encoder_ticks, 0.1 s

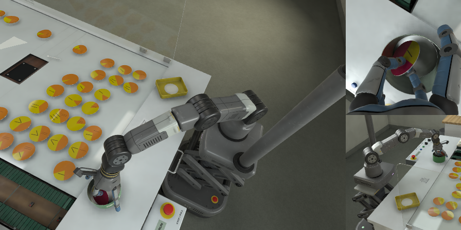R joints -50 63 45 10 53 153, 382 487 57, 11 34 -93, -27 -89 -36, 0, tips 0 -4 121, 75 0 122, 0 7 122, -80 0 120. Torso joints 136. Camera 201 601 803, 10 -58 -81, -91 -39 17
1474,2762,2561,2159,2646,3784,0,0,-4,121,75,0,122,0,7,122,-80,0,120,136

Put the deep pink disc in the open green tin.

1475,2758,2568,2160,2643,3783,0,0,0,119,76,0,121,0,2,120,-82,0,119,136
